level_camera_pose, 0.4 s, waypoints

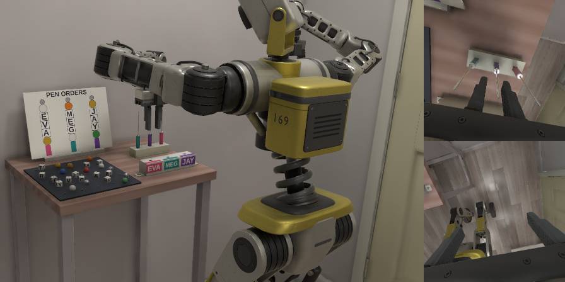R 246 229 1543, 0 100 0, 79 0 61, 110. L -167 405 1522, 0 100 0, 77 -1 64, 26. Base. Camera 501, 2 28 96, 100 -6 0
R561557636500600500579500561110 L458601631500600500577499564026 B500500500

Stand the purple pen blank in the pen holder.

L456607634
